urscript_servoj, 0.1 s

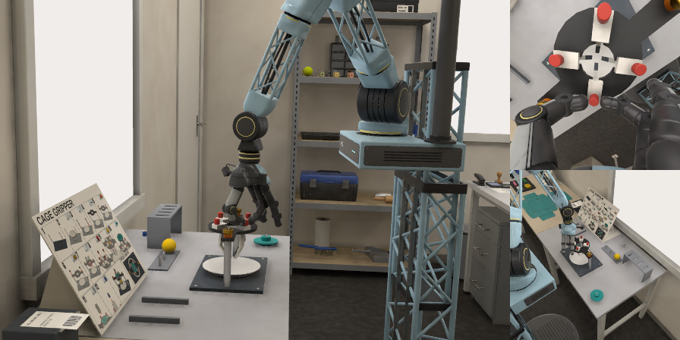R joints -55 42 -29 129 56 22 116, 488 246 166, 1 0 -100, -73 -68 -1, 18, tips 0 -23 157, 30 98 175, 0 18 160, -30 97 176. Torso joints 652. Base. Camera 515 1873 574, -3 -99 -15, -100 2 3
servoj([-0.9646, 0.7304, -0.5026, 2.2441, 0.9763, 0.3847, 2.0328])
rq_move(225)
set_thumb([0.000, -0.023, 0.157])
set_index([0.030, 0.098, 0.175])
set_middle([0.000, 0.018, 0.160])
set_ring([-0.030, 0.097, 0.176])
set_torso([0.652])
set_base([0.000, 0.000, 0.0000])

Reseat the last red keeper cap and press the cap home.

servoj([-0.9833, 0.7174, -0.5254, 2.2460, 0.9567, 0.4016, 2.0519])
rq_move(199)
set_thumb([0.000, -0.029, 0.157])
set_index([0.030, 0.115, 0.165])
set_middle([0.000, 0.026, 0.159])
set_ring([-0.030, 0.117, 0.163])
set_base([0.000, 0.000, 0.0003])
